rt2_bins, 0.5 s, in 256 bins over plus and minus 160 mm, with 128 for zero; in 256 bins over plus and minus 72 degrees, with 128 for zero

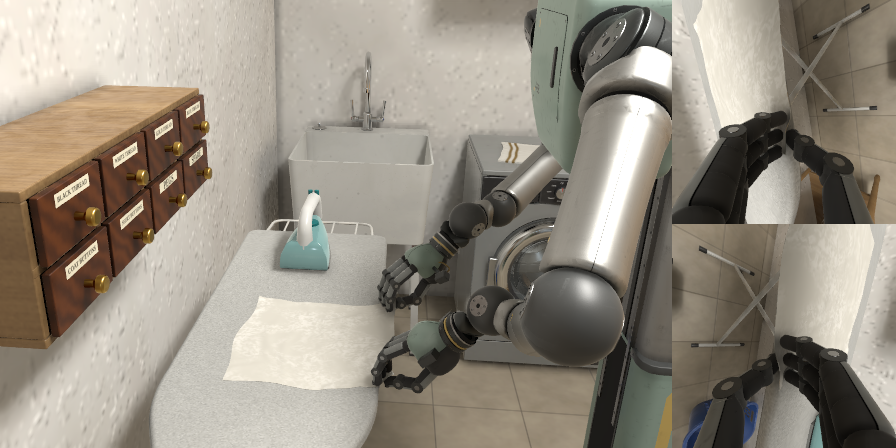R 365 -136 895, 65 24 -72, 68 25 69, 0, tips 0 -11 145, 23 5 147, 0 6 147, -23 6 147. L 363 130 893, 66 -23 -72, -67 25 -70, 0, tips 0 9 145, 23 -6 147, 0 -8 147, -23 -7 147. Camera 370 1085 1546, 8 -93 -37, -100 -10 1

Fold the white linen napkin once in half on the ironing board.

0 129 128 153 128 128 128 255 128 134 125 128 124 127 128 124 126 128 124 127 128 128 153 128 128 128 255 128 122 125 128 132 127 128 132 127 128 133 127
